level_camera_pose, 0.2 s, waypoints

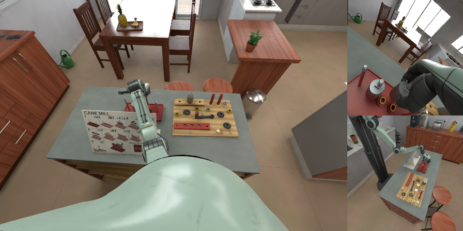R -206 753 653, 1 100 1, 5 -1 100, 39, tips 20 26 148, 31 84 150, 9 84 150, -14 52 67. Base. Head 11 56. Camera 910, 0 83 56, 100 0 0
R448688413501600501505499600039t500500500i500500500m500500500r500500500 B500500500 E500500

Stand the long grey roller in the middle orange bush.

R445692409500600501505499600024t504540486i497479494m499481493
